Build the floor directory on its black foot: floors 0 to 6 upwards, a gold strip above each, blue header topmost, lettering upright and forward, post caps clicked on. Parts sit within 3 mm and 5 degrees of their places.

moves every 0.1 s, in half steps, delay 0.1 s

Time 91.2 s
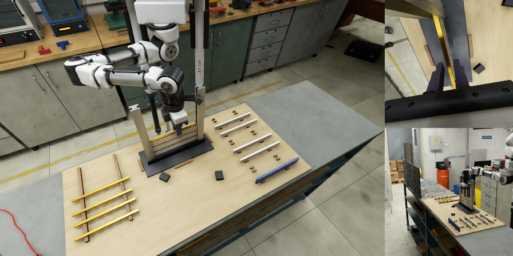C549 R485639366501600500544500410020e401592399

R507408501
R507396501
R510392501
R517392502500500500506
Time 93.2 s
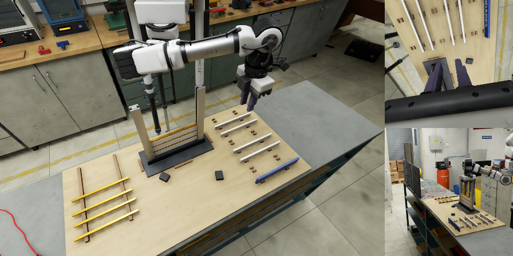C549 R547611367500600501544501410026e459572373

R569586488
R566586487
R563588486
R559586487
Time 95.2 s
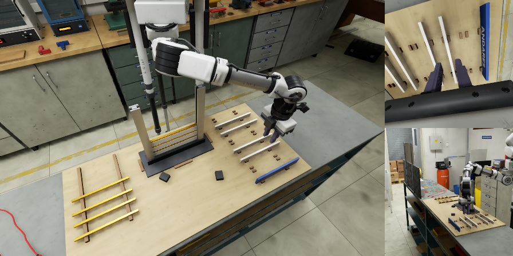C549 R574646362501600501544500410026e486567376

Re527442538
Re523456531
hold
hold
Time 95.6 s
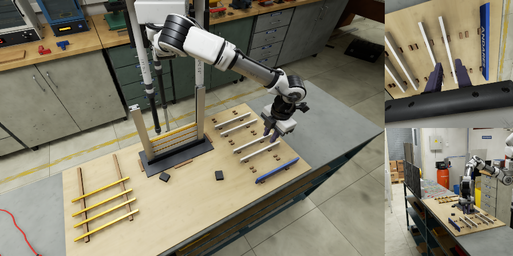C549 R574646362501600500543500410026e491556383

hold
R498506501
R498528501
R500552500
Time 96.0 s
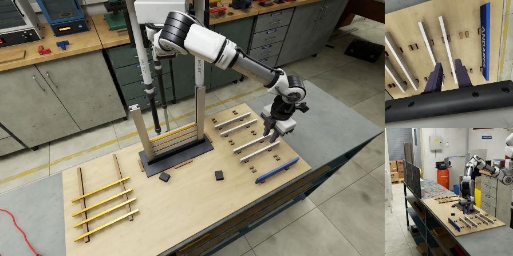C549 R573647362501600501544500410026e491555383

R499574498
R499578498
R500568500
R501550502
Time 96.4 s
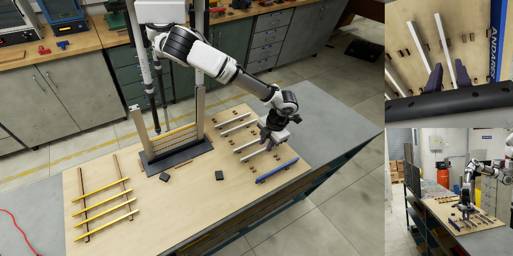C549 R573662362500600501543501410026e493563380

R500536500
R500522500500500500474
R500512500
hold
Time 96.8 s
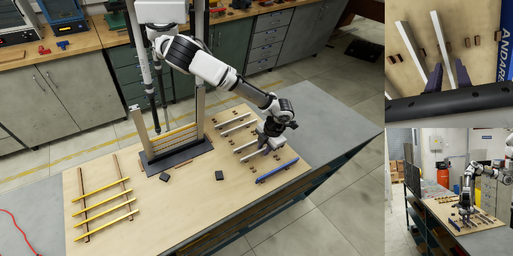C549 R573668362500600501544501410026e494568378

hold
hold
hold
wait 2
R500490500
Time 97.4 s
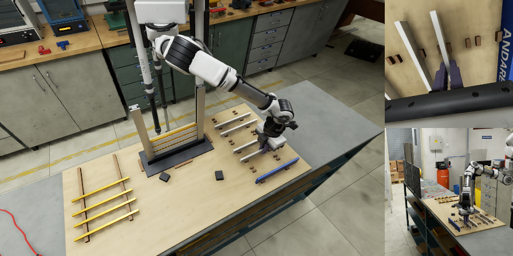C549 R573669362500600501543501410007e494568378

R496462500
R489432501
R471410502
R458400502
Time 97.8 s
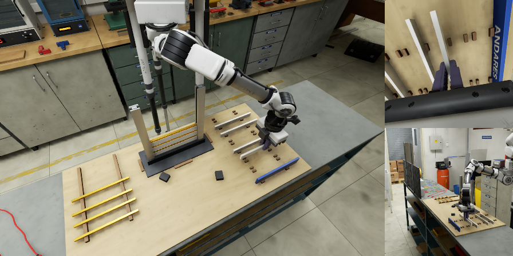C549 R572662362501600501543500410007e491564379

R449398502
R447402503
R443404503
R438406504
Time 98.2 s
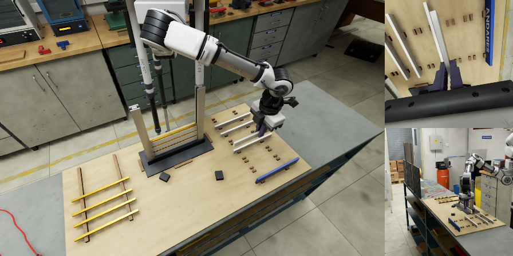C549 R561638363501600500544500410007e479553382

R434410504502500499500
R431412503
R427416503
R422420503
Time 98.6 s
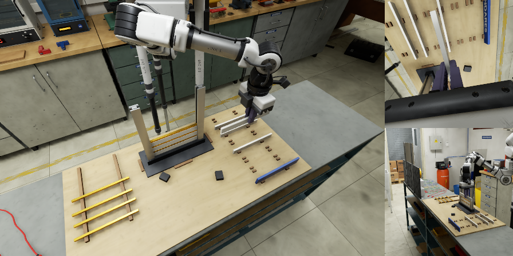C549 R548619363502600501544500410007e461550384

R416426504
R412430504502500499500
R409436504
R405440506
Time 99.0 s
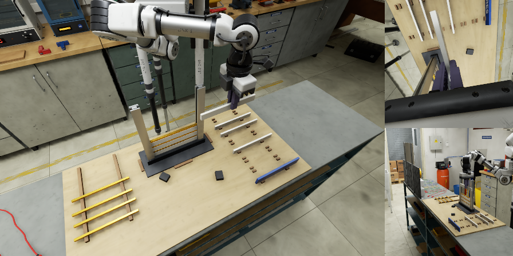C549 R530604364502600501544500410007e444548389

R403446505
R399450507502500499500
R398452505
R396454506
